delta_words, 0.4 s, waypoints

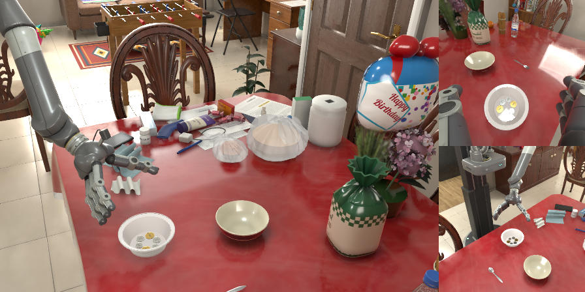R -221 656 880, 77 52 -36, -41 -3 -91, 152, tips 0 -108 166, 30 106 168, 0 106 168, -30 106 168. Camera 839, 1 51 86, 100 -1 0

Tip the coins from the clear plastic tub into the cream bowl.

R left 15 down 69 away 15 tipaway 1 ccw 4 tipleft 6t500499499i500500500m500500500r500500500
